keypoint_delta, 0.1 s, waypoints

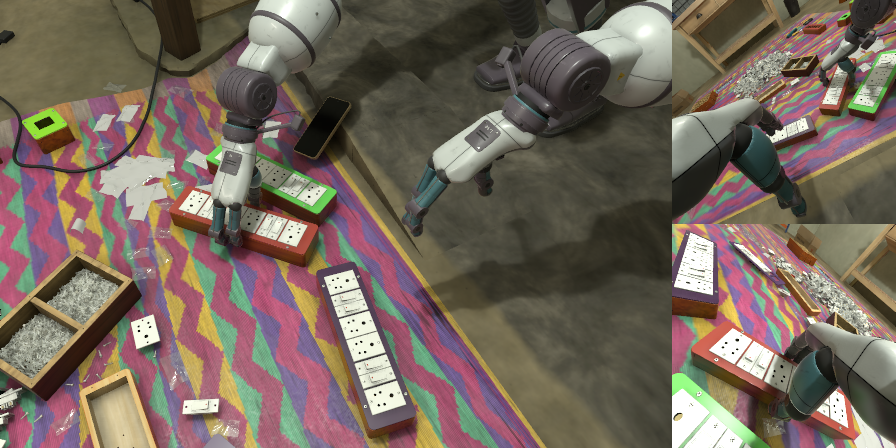R -175 784 634, 0 100 0, -36 0 -93, 70, tips 21 13 153, 29 103 155, 6 104 154. L 186 607 530, 0 100 0, 88 0 47, 119, tips 21 13 152, 30 -130 154, 6 -130 154. Camera 824, 1 78 63, 100 -1 0

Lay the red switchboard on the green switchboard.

R500491500494500486505500514t503532495i500478497m501489498 L500500500
